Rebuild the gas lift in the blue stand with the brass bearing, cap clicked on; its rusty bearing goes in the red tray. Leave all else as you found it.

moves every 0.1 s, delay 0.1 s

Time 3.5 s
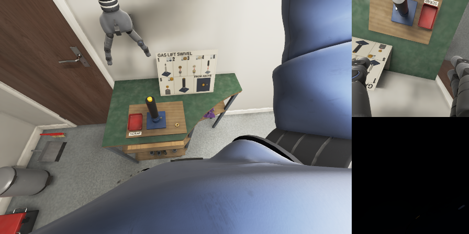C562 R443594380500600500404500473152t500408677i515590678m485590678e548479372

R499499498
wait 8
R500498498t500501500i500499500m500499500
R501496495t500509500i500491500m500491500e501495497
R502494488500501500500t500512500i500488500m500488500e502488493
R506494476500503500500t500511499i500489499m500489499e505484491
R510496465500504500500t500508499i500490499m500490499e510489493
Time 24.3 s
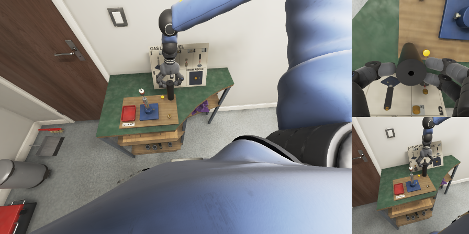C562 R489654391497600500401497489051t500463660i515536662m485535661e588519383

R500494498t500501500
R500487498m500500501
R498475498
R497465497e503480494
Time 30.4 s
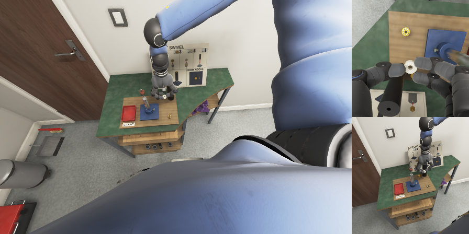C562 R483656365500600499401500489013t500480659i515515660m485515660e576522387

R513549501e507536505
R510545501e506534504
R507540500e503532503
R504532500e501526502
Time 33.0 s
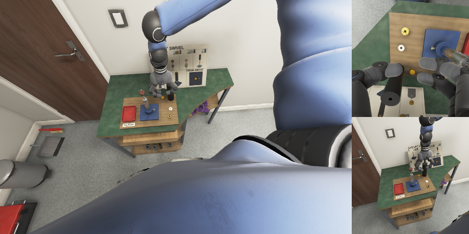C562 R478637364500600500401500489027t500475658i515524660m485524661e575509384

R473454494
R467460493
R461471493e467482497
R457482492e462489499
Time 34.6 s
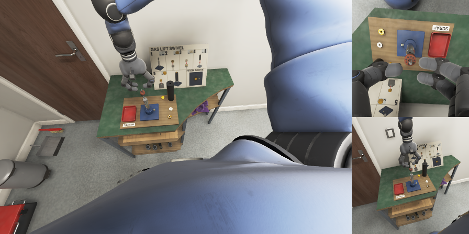C562 R452627360500600500401500489027t500475658i515524660m485524661e549500382

R500520499
R500517499
R499510498
hold
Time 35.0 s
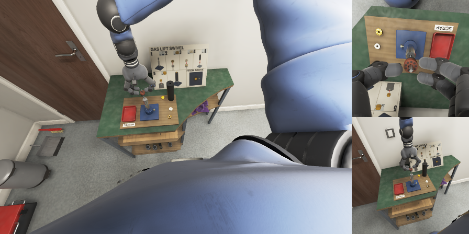C562 R452634359500600500401500489027t500475658i515524660m485524661e548506384

R499500498
hold
hold
R500499499t500506500i500494499m500494499
hold
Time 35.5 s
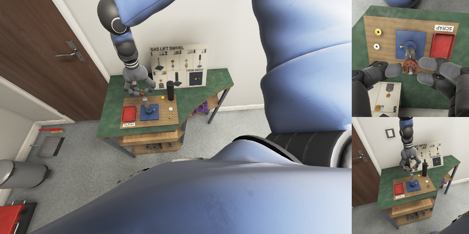C562 R452634359500600500401500489026t500475658i515524660m485524661e548506384

Rt500505500i500495500
Rt500503500i500495500m500495500
Rt500498500i500501500m500495500
Rt500500499i500499499m500499500
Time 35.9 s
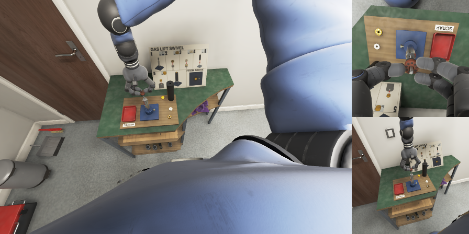C562 R452634359500600500401500489016t500480659i515519661m485518660e548506384

Rt500503497i500497498m500498498
Ri500496498
Rt500505498i500495498m500498498
Rt500505498
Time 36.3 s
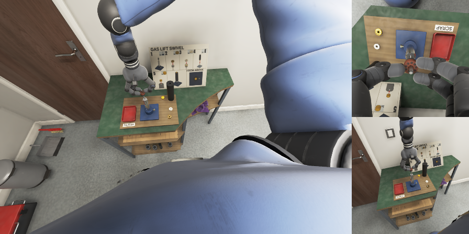C562 R452634359500600500401500489016t500479658i515519660m485517659e548506384

Rt500506498i500494498m500496499
R500495498t500506497
R500490498i500493497m500495498
R499485499t500507497e504490497
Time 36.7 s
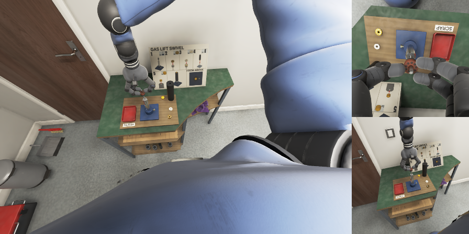C562 R452633359500600500401500489016t500479659i515519660m485517660e549505384

R499482498e504487496
R497480498500502500500
R493482498500504500500
R483487497500508500500
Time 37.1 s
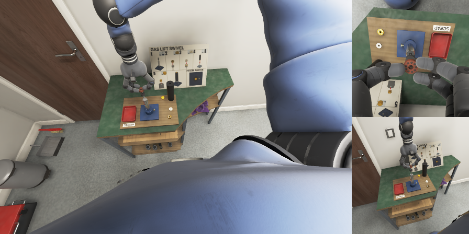C562 R452626359500600500400500491016t500479659i515519660m485516660e549500382

R473495495500512500500
R466507495500515499500t500506496m500496498e466510501
R464518495500516499500t500507496m500495498e462517502
R467528495500517500500t500508495i500492496e466525504
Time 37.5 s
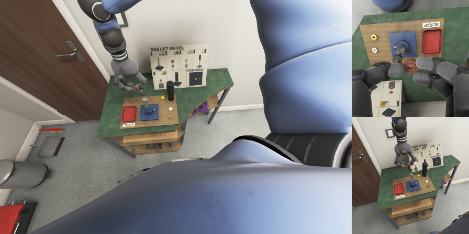C562 R440626358501600500401501510016t500479659i515519660m485516660e535503382

R472533495501517501500i500491496m500494497
R477536495501518501500
R480538496501518501500
R483540496500518501500e480536504
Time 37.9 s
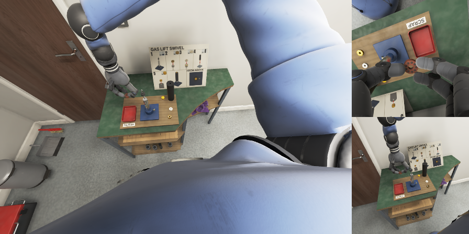C562 R429641356501600500407501536016t500479659i515518660m485516660e523517384

R484541497500519501500e482536503
R485542497501519501500e484539503
R488542497501518500500e485539502
R490539497501516501500e488535501
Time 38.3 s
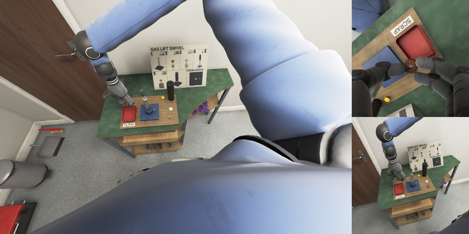C562 R422660355501600500420501561016t500479659i515518661m485516660e515532384

R492535498501516501500e492533501
R496529498500515501500e497527501
R498523499500513500500e498522501
R499514499501509500500
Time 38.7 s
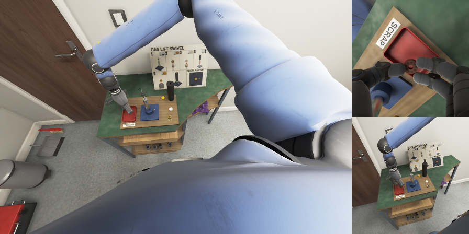C562 R419674355501600499437501577016t500479659i515518661m485516660e512543384

R498507499501504501500
R499504498
hold
R500499499500500500500
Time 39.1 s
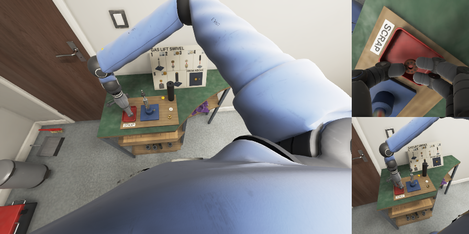C562 R419679355500600500441500581016t500479659i515518660m485516660e512547384

hold
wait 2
R499503498
R499508497i500491495m500495498
R499514496
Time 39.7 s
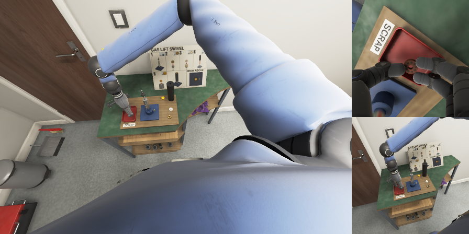C562 R419680355500600500441500581016t500479659i515518660m485516660e511548384

R499517496
R500514497
R500509499
hold
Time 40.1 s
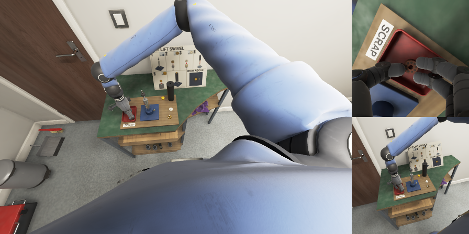C562 R419687353500600500441500581016t500479659i515518660m485516660e511553384

hold
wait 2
Rt500507496i500493496m500496498
Rt500502499i500498499m500499500
Rt500499500i500501500m500501500
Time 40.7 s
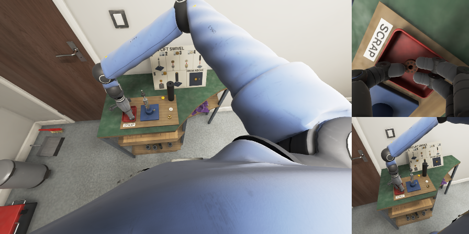C562 R419687354500600500441500581016t500479659i515518660m485516660e511553384

R499498499t500497500i500502500m500502500
R499494499t500496500i500504500m500504500
R500489499i500504500m500506500e500492501
R502484497500499500500e503488502
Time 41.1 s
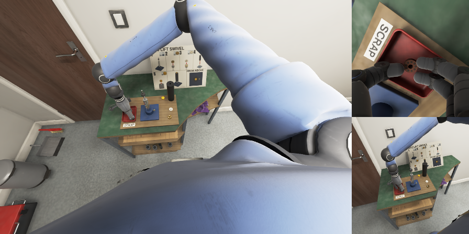C562 R419686354500600500441500581022t500476659i515521660m485519660e511551384

R505481495500497500500e506486502
R515483489500492500500m500501500
R526490482500488499500t500501500
R534494477500486499500
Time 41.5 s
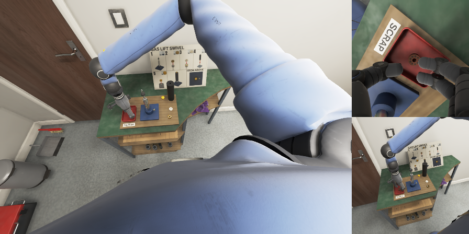C562 R424678350500600500435500576025t500475659i515523661m485523660e516544386

R538498475500484500500
R541499476500483500500e523494505
R543499480500483499500e525493505
R544499485500482499500e531493506
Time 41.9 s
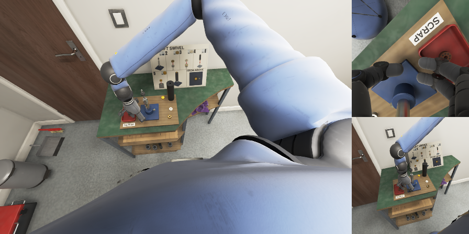C562 R441678341499600501418499558024t500476659i515523661m485523660e526542388

R546500489499482499500e536494506
R547498497499482499500e539491505
R547500503500482499500
R545499509500482499500
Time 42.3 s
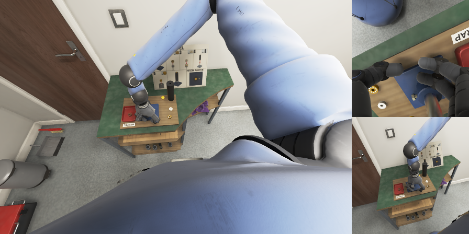C562 R461678338500600500406500533024t500476659i515523661m485523660e542539390

R543499514500482499500e548494501
R540499518500483499500e550492500
R536500519500484499500e545494498
R529502517500485500500e538495497
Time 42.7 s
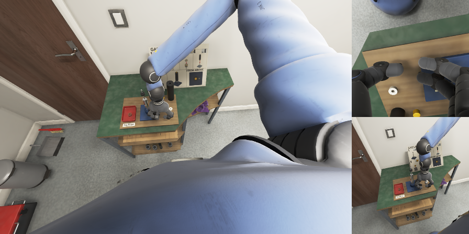C562 R480678345500600500400500507024t500476659i515523661m485523660e562535390

R522505512500487500500
R513505507500491499500
R505505503500495499500
R501502501
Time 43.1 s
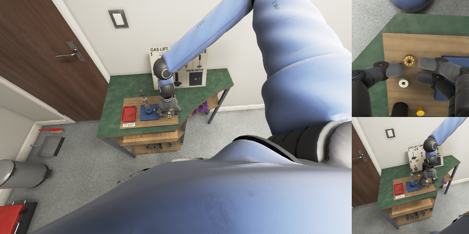C562 R488680350500600500400500490024t500476659i515523661m485523660e569536390

hold
hold
R499499499
R499500499
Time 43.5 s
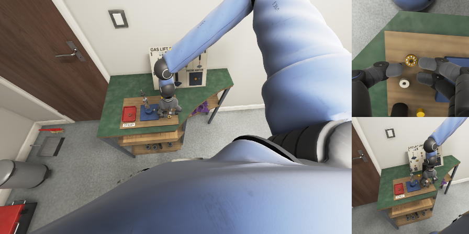C562 R488681351500600500401500489024t500476659i515523661m485523660e569536390

R499503498
R499507498
R499512498
R499515497
